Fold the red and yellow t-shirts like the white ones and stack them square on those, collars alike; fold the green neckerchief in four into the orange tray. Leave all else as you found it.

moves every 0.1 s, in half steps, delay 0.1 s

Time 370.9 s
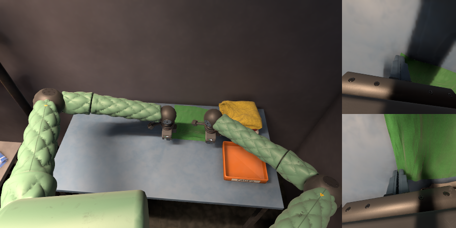C551 R547773428500600505509495599003e626700328 L493773434501600505510495599000e374679415

hold
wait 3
L499494498
L500488500498500500528e512498503
L501484502496500499500e516496504
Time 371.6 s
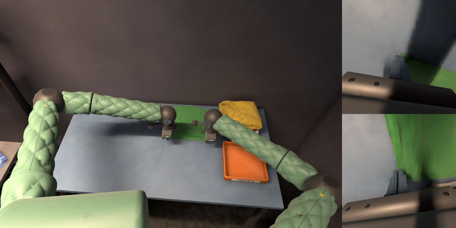C551 R547773428500600505509495599002e626700328 L493773434500600505510495599000e373679415

L503486505496500501500
L504492507
L504496507498500500500
L503498505498500500500
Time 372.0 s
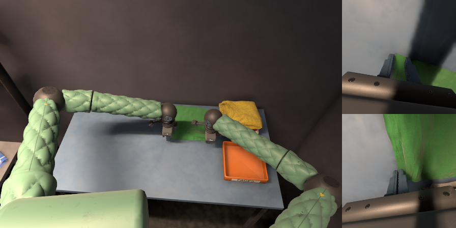C551 R547773428500600505509495599002e626700328 L494771435500600502510498599028e375677416

L501500504
L500504502
L500508498
L500508498
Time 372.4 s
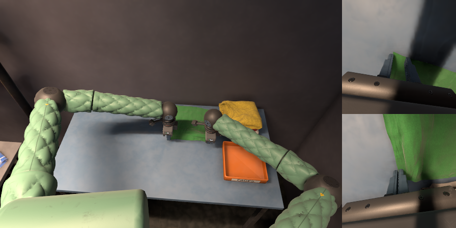C551 R547773428500600505509495599002e626700328 L494771436500600501510499600028e375678416

L499506498
L499504498
hold
L499502498
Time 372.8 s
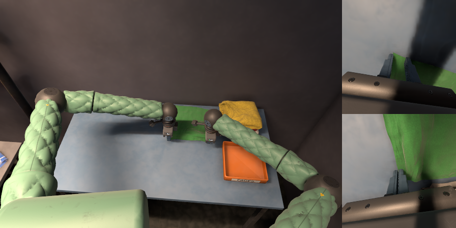C551 R547773428500600505509495599002e626700328 L495773436500600502510498600028e375678416

hold
L499502498500500500492
L499502496
L498502493500500500490
hold
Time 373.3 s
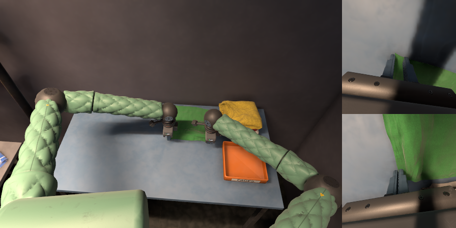C551 R547773428500600505509495599002e626700328 L495773436500600501510499600017e375679416

L498502493500500500494
hold
L498502493500500500495
L498502491500500500495
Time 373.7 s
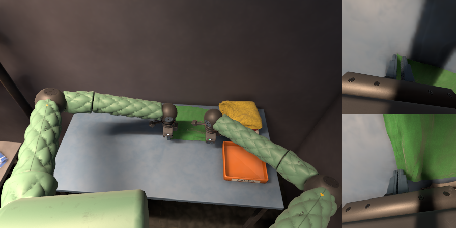C551 R547773428500600505509495599002e626700328 L494773435500600501510499600002e375679415

L498502491
hold
L499502496
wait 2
R499492496 L498492493
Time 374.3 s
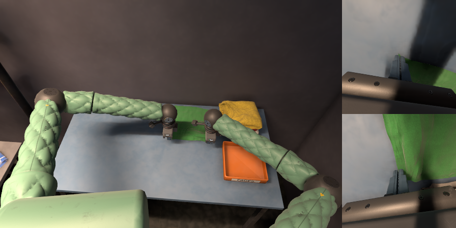C551 R547773428500600505509495599002e626700328 L494773434500600502510498600001e375679415

R496484491 L495484488502500500500
R487480485 L488480481504500499500
R479480476502500500500 L482482473506500499500
R474484471502500499500 L475486469506500499500e486494497
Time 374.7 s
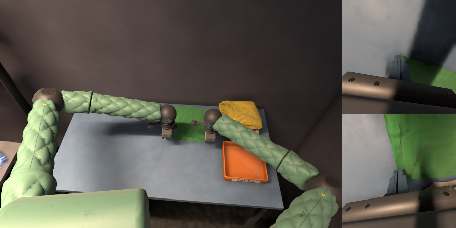C551 R545771426500600505509495599002e626699328 L493770432501600503510496599001e373678415

R472490472502500499500 L473490469504500499500
R469494474502500500500 L470494470504500499500
R471496474502500500500 L472498471
R483498484 L482498483502500500500
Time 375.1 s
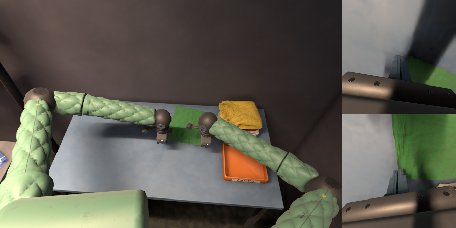C551 R540769421501600507509493599002e627699327 L488769426501600507510493599001e367676413

L494498492
hold
hold
hold
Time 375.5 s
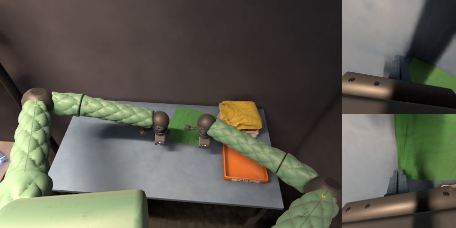C551 R538769419501600508510492599002e627700326 L485769424501600508510492599001e365676413

L503496505498504500509
L505496512498506501523
L510496519496510501500
L511498523496512501513
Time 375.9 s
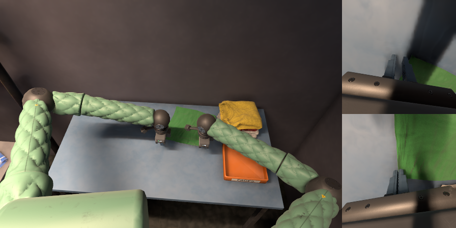C551 R538769419501600508510492599002e627700326 L486769426501600506513494599023e365676413

L511498523496512501500
L511500523496512501500
L513502522496512501500e529500509
L512506519498510501500e529502509
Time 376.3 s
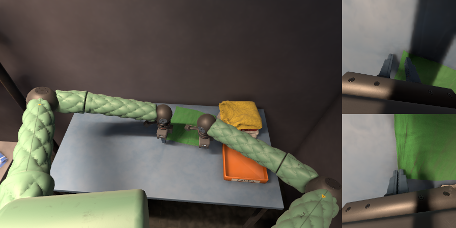C551 R538769419501600508510492599002e627700326 L489769431500600502522498598029e368676414

L510506517498506501500
R500496498 L506502510498504500500
hold
L499498498
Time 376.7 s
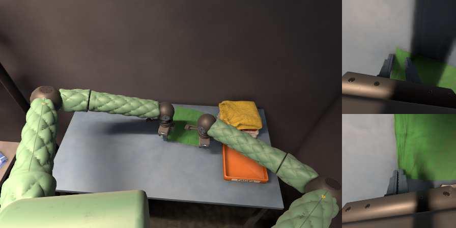C551 R538769419501600508510492599002e627700326 L491771435500600500527500596029e372676415

hold
L500498500
L500498500
L499502498
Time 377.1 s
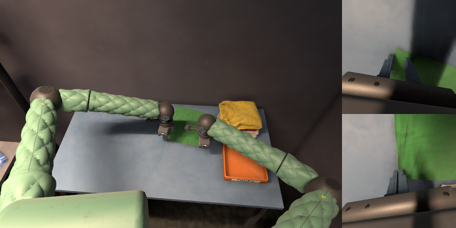C551 R538769419501600508510492599002e627700326 L491771435500600501527499596029e372676415

L497506495
L497506495
L497506497
L498504500
